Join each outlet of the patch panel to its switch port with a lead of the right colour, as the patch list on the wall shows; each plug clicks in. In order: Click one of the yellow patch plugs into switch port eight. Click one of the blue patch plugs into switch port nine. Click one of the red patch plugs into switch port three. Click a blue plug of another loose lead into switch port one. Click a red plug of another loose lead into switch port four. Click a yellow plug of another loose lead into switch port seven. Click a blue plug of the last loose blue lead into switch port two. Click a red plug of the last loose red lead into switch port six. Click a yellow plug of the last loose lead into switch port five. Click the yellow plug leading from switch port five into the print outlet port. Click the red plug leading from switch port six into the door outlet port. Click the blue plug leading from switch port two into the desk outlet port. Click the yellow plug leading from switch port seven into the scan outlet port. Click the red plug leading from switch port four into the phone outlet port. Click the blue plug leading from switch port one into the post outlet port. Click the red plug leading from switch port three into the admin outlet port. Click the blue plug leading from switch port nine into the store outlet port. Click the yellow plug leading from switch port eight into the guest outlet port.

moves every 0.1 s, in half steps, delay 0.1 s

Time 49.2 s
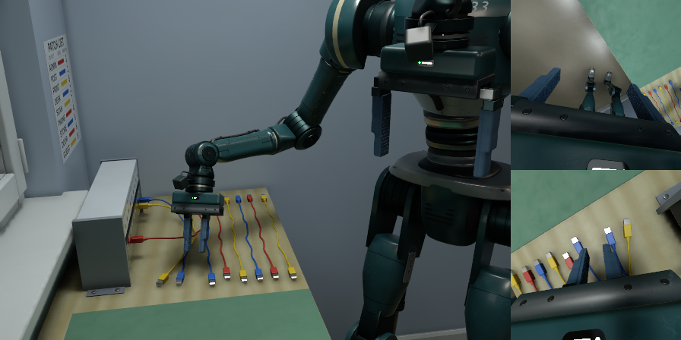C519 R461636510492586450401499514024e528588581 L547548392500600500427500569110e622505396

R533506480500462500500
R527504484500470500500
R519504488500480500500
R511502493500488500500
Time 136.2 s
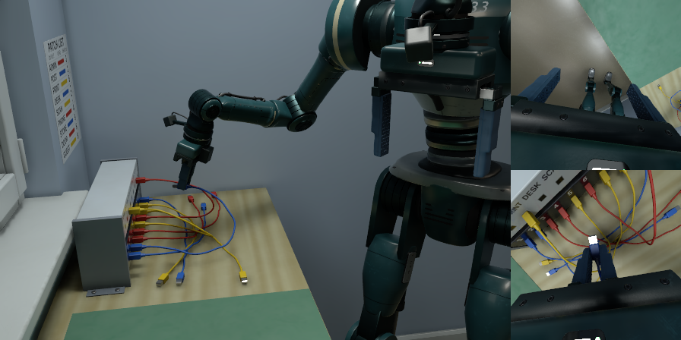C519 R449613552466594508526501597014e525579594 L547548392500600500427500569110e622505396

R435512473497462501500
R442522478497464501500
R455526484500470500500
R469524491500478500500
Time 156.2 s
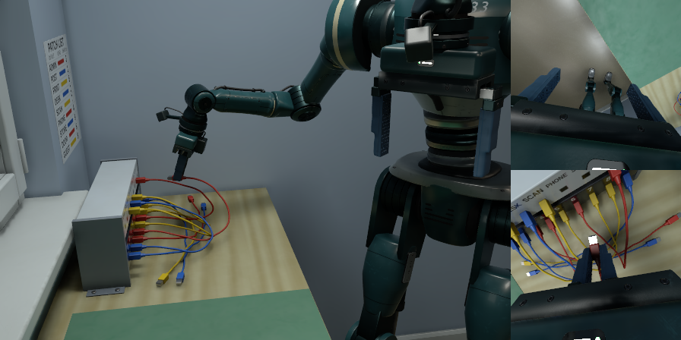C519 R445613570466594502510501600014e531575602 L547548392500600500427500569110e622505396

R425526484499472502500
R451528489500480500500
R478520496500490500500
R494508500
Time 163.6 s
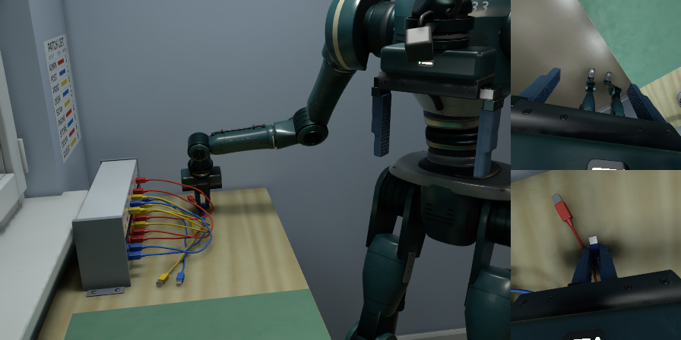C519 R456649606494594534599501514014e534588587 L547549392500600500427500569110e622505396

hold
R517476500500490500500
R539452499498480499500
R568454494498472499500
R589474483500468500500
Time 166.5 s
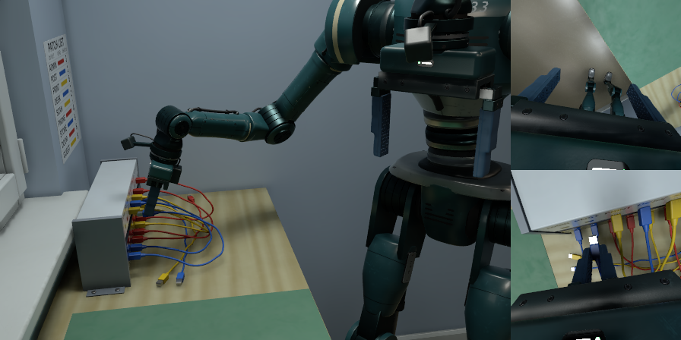C519 R434617525465594496488500599014e511582574 L547549392500600500427500569110e622505396

hold
hold
hold
hold
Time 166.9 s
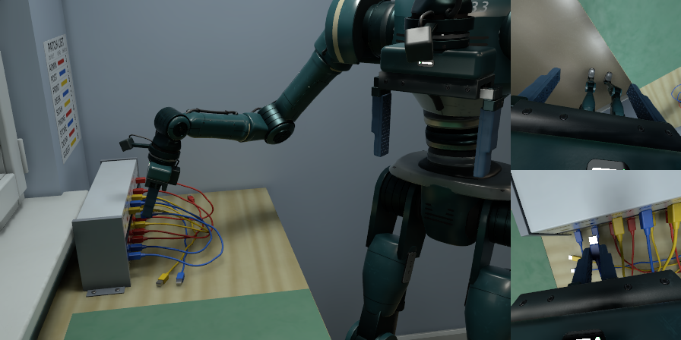C519 R433618525465593495487500599014e510582574 L547548392500600500427500569110e622505396

R492504497499500497500
R484508497
R482506496
R484502498500498500500
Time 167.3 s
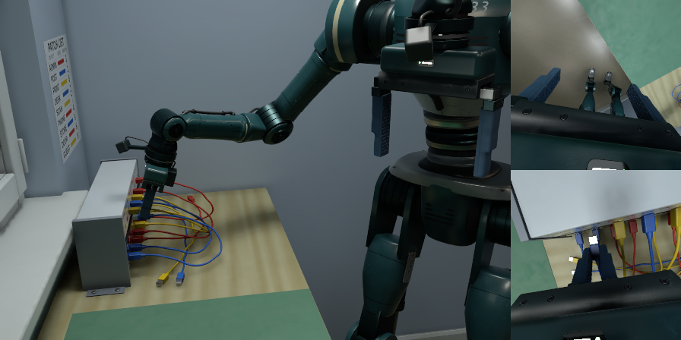C519 R431619524466594495487501599014e509581573 L547549392500600500427500569110e622505396

R484500498
R482500498
R480500497
R478500496
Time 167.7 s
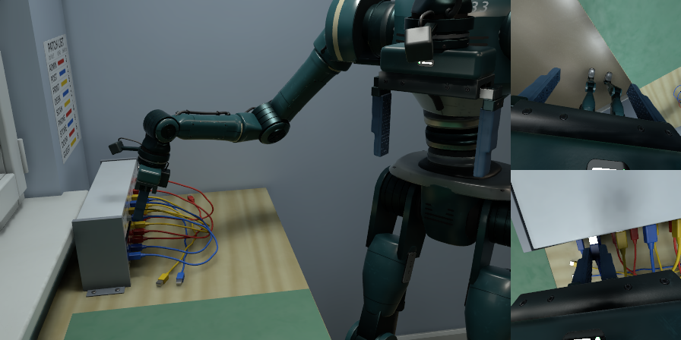C519 R428619524466594495486501599014e507580571 L547548393500600500427500569110e622505396

R474500495
R472502494
hold
hold
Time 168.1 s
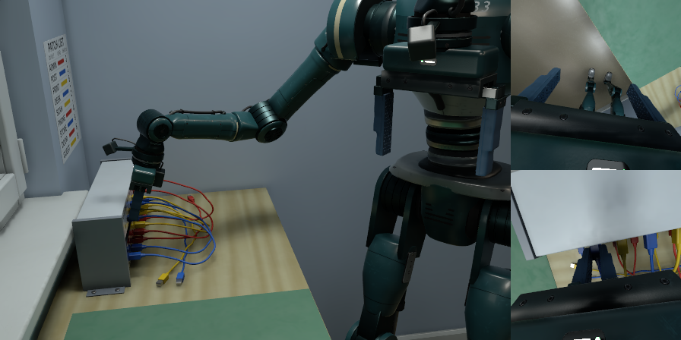C519 R426619524468595495487500599014e505579568 L548548393499600500427500569110e622505396

R482502496
hold
R492502497
R501502498
R503500499
hold
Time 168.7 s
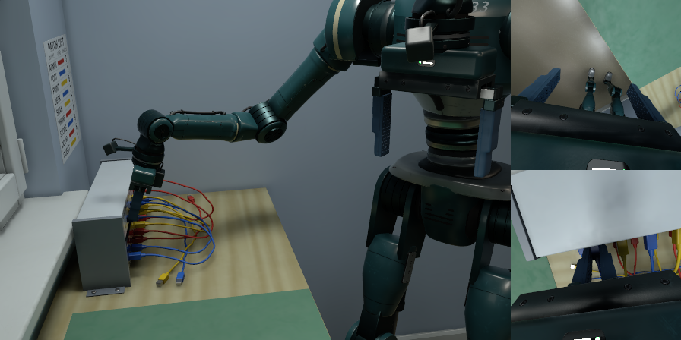C519 R425619524467594495487500599014e505579569 L547548393500600500427500569110e622505396

hold
R501500498500500500510
R503500499500500500509
R503500499
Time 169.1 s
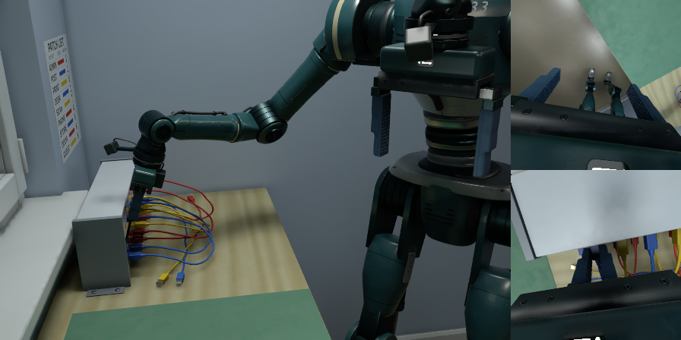C519 R425619524466594495487500599019e505580569 L547548392500600500427500569110e622505396

R500500500
R501496503
R510478514500504500500
R518460534500512500500
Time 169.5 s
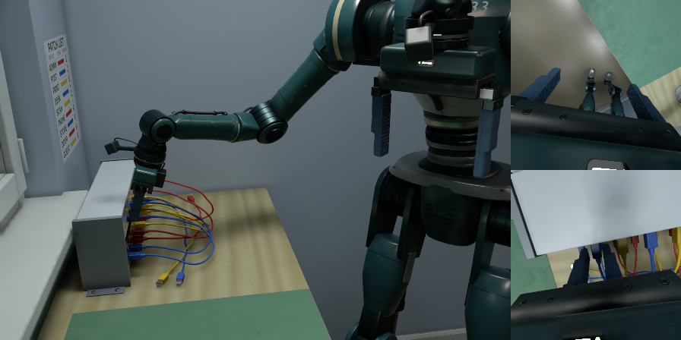C519 R426619524466594495487500599023e506580569 L547548392500600500427500569110e622505396

R519466566500522500500
R518484593500532500500
R518496606501538498500
R518498606501538498500
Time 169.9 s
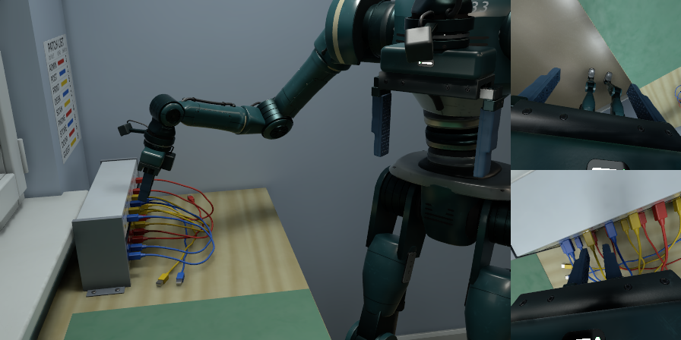C519 R430612539465594501505501600023e510579578 L547548393500600500427500569110e622505396

R518498606500538500500
R518498606502538501500
R519498604502538501500
R519498604500538500500
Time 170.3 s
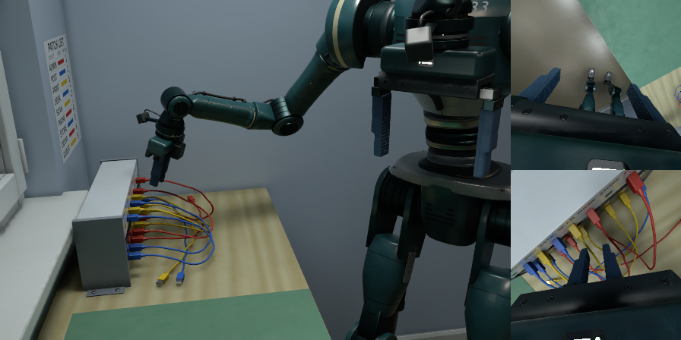C519 R434612559467594509530501595023e518580586 L547548392500600500427500569110e622505396

R519500604501536498500
R519500604503536499500
R519506602502538501500
R519514598502538501500
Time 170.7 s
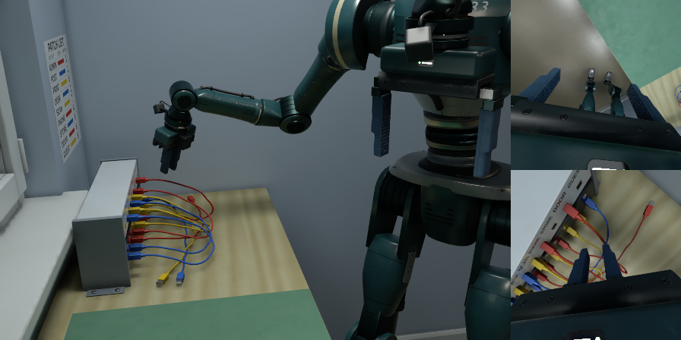C519 R438612582471594518554501584023e524580591 L547548392500600500427500569110e622505396

R518528593503538499500
R517542584501536498500
R515556577500536500500
R514566575502536501500e505504498
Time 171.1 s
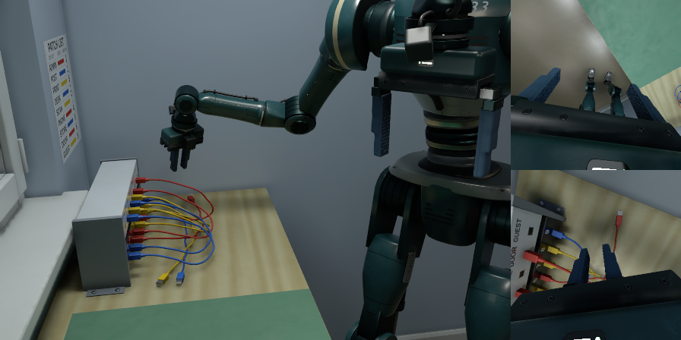C519 R442619604478594526578501563023e528581593 L547548392500600500427500569110e622505396

R513572570502536501500e499502496
R513572566502536501500
R510558550500528500500
R507538534500518500500
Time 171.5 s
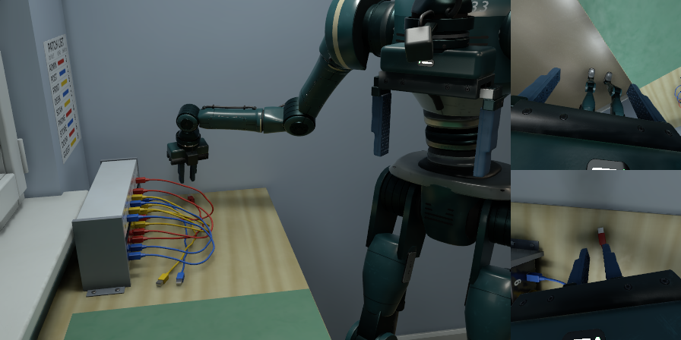C519 R444634619486594531592501540023e528582591 L547548393500600500427500569110e622505396

R502518518502510501500
hold
hold
hold
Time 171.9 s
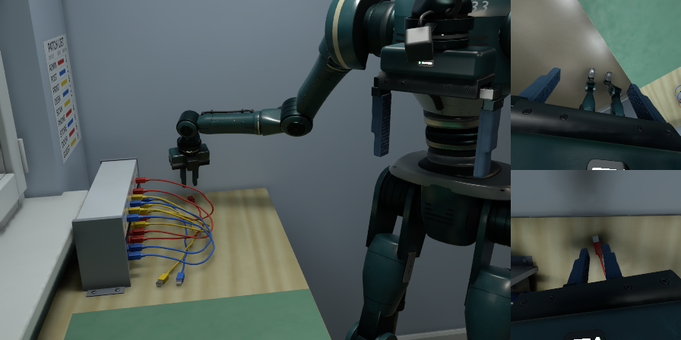C519 R445638622488594532594501534023e526582590 L547548392500600500427500569110e622505396

R502526501500496500500
R504552501498492499500
R503558499
R501544498
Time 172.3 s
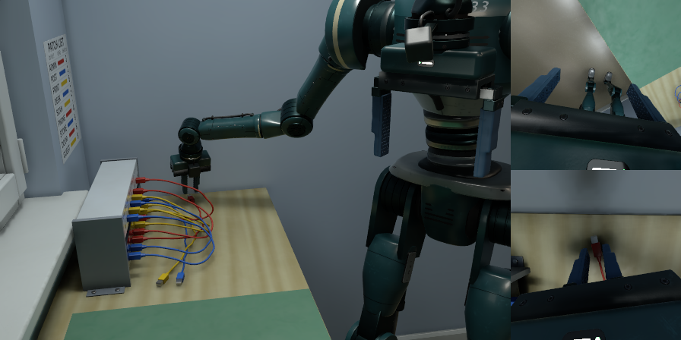C519 R445643623487594531593501536023e526582590 L547549392500600500427500569110e622505396

R500528500
R500514500
R500504500502498501500
hold
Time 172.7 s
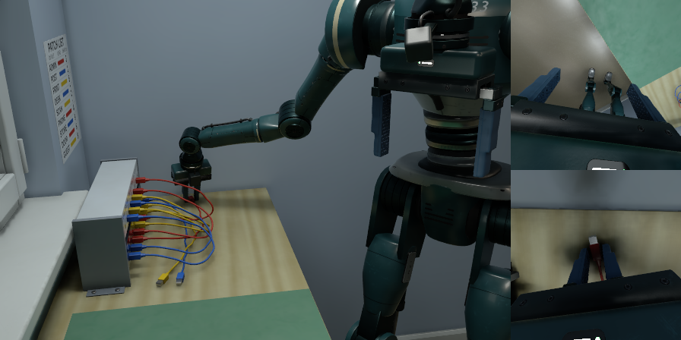C519 R445650623487594531593501537023e524583588 L547548392500600500427500569110e622505396

R502500501500500500500
R500500500500500500477
hold
hold
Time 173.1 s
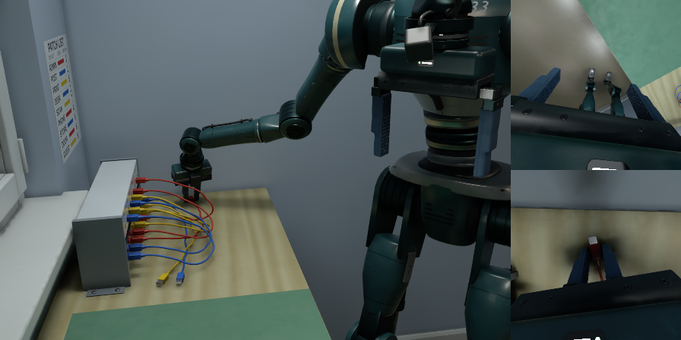C519 R445650622486594531593501538018e525583588 L547548392500600500427500569110e622505396

hold
hold
hold
R513474494500494500500
R531452485500486500500
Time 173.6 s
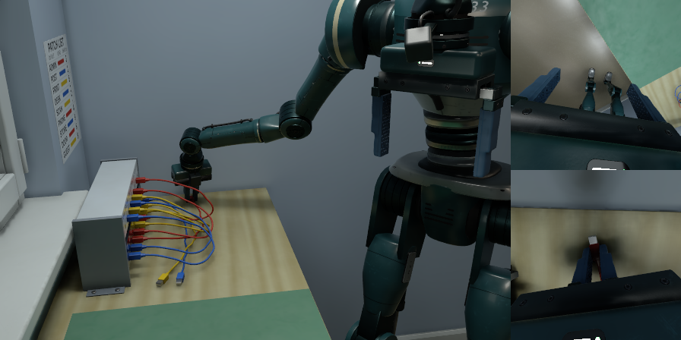C519 R445650622486594531592501538014e525583588 L547548392500600500427500569110e622505396

R559458470497480501500
R583478457498480499500
R592490450500480500500
R590492443500478500500e606506506
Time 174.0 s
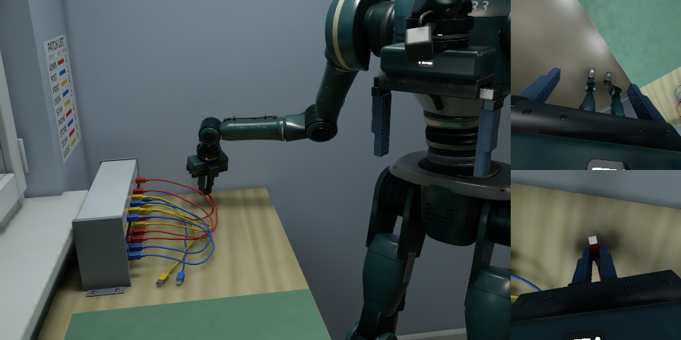C519 R457642616482594529587501549014e542586591 L547548393500600500427500569110e622505396

R583492434498476499500
R574492422498476499500
R557492410498476499500
R542492400500476500500
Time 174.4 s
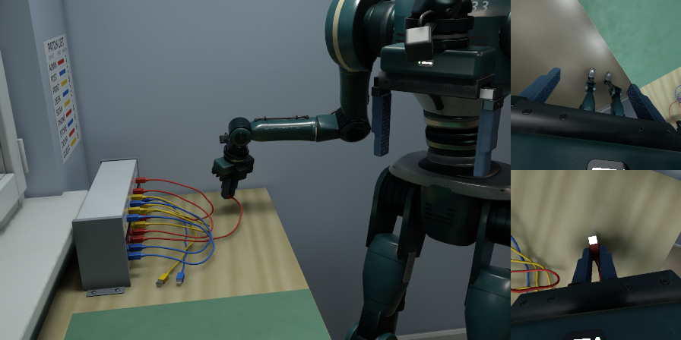C519 R476640600476594525576502565014e563587591 L547548393500600500427500569110e622505396

R528492395501478498500
R521492393498478499500
R517490391498478499500e504510482
R514490393500478500500e498510482
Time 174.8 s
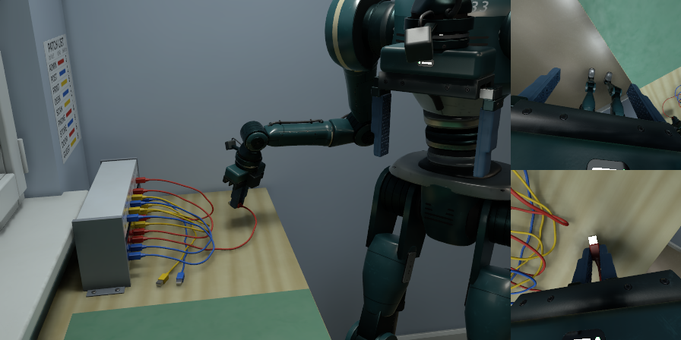C519 R482638577473594521564501577014e570589586 L547548392500600500427500569110e622505396

R514492393500478500500e493514476
R514492393498478499500e491516471
R515490391498478499500e488518468
R514490393500478500500e482518466
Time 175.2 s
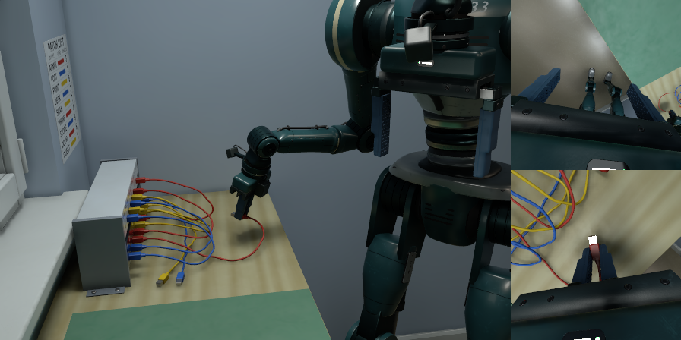C519 R486636554470594516550501587014e569592581 L547548392500600500427500569110e622505396

R507484394500476500500
R494474396498474499500
R470460411498472499500
R449448427500472500500
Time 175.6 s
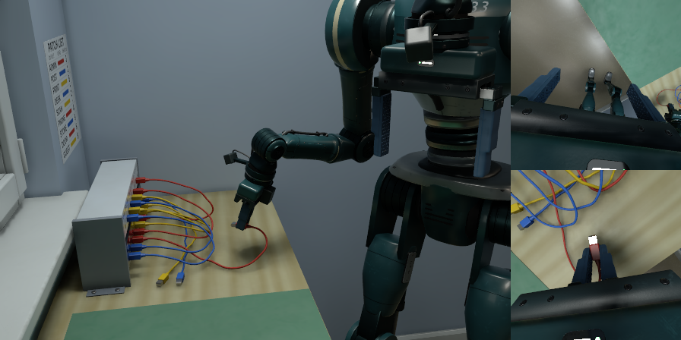C519 R486632531467594511533501594014e563596573 L547548392500600500427500569110e622505396

R433438449500474500500
R423436466500478500500
R411444475498478499500
R406456478498476499500
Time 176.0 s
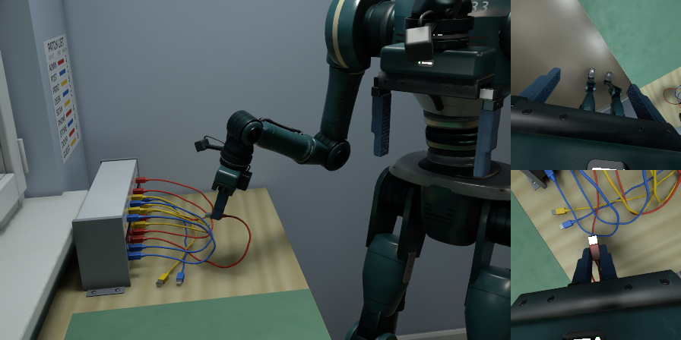C519 R471619521466594505516501599014e544598565 L547548392500600500427500569110e622505396

R400472477500476500500
R395486478499478502500e414472485
R397502481499478502500
R404516483499478502500
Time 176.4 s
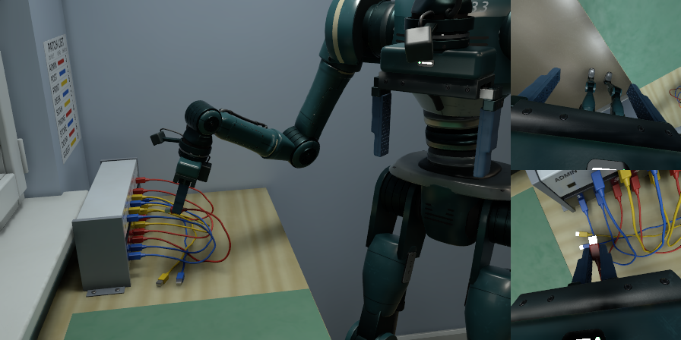C519 R449613517466594499499501600014e524593561 L547548392500600500427500569110e622505396

R426526487499482502500
R452528492499488502500
R478520496
R494508498500498500500
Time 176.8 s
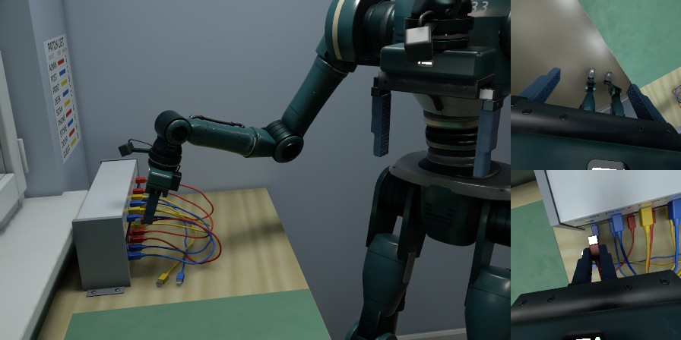C519 R436618515466594495488501599014e514589558 L547549392500600500427500569110e622505396

hold
hold
R492504499
R484508498
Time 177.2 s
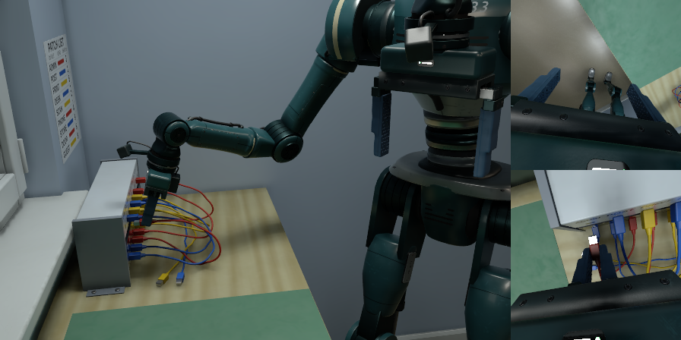C519 R435619514466594495487501599014e514588558 L547548392500600500427500569110e622505396

R482506498
R484504497
R484500497
R482500498
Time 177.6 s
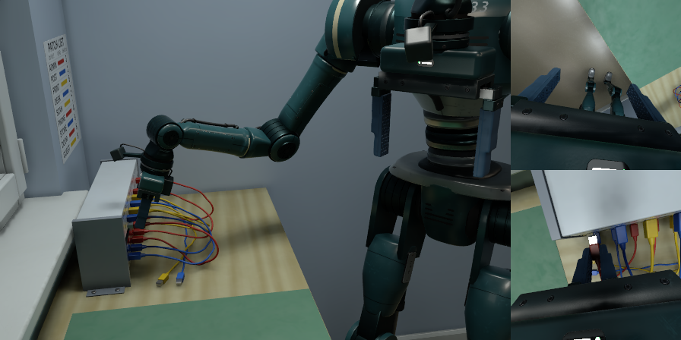C519 R431620514466594495487501599014e512587556 L547548392500600500427500569110e622505396

R480502497
R478500496
R479500495
R477500494
